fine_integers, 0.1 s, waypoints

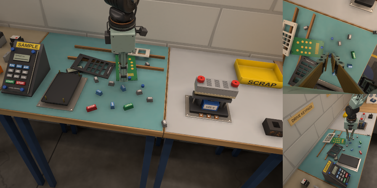R 671 -323 70, 8 -1 -100, -97 -22 -8, 12. Camera -35 -449 669, 71 5 -70, 13 -99 6
67093,-32303,7020,-24221,19278,-1120,1233

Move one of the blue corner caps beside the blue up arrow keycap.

62019,-29434,6074,-24494,19499,-131,865
